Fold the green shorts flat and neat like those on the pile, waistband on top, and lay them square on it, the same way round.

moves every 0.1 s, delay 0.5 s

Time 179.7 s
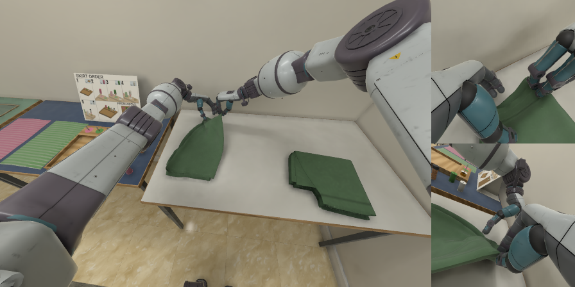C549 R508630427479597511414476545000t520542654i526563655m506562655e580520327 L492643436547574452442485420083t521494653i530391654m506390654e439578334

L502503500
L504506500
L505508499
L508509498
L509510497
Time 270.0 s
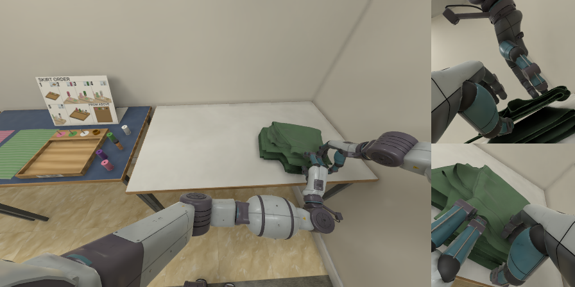C549 R631640343499600493509507599070t521513653i530603654m506603654e672538224 L609641342515543589493590458042t521473653i530411654m506411654e483631286

hold
hold
Ri500497499
Ri500499499m499500500 Lt499500500
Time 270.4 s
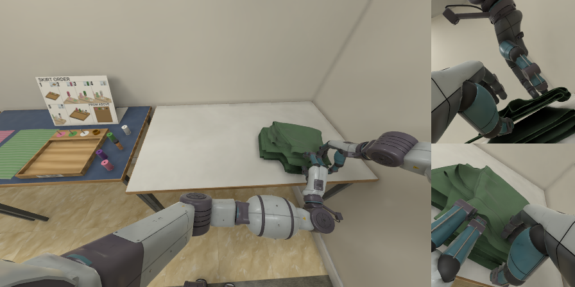C549 R631640343499600493509507599070t521513653i530603655m506603654e672538224 L609641342515543589493590458042t521474653i530411654m506411654e483631286

Ri500502500 Lt497507501
Ri500503500 Lt497508501
Lt498506501
L500502499
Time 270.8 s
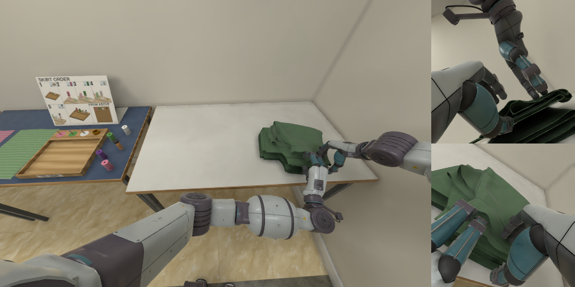C549 R631640343499600492508508599069t521513653i530601655m506603654e672538225 L610640343515543589493591458035t524466652i530411654m506411654e483631286

L500505498
L500508498
L499510498
L500511498
